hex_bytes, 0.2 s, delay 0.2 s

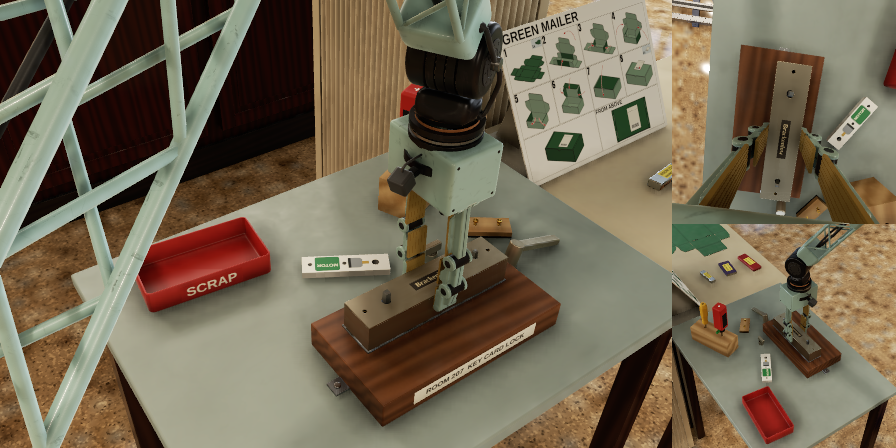R 130 686 726, 0 100 0, -56 0 83, 56. Base. Camera 778, 0 63 78, 100 0 0

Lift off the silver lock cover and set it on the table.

8008006B8800800800B99800800800
